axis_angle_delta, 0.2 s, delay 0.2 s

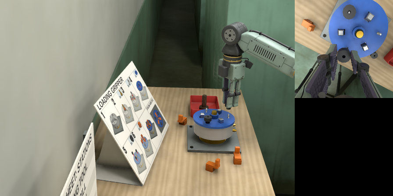R 545 277 1032, 0 1 -100, 76 -65 -1, 26. Base. Camera 289 1679 1656, 34 -85 -40, -93 -38 0

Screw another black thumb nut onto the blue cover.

position: 0.0 -1.3 -2.2; rotation: 0.00 -0.01 1.00 5.3; gripper: 1.7
base: 0.0 0.0 0.0
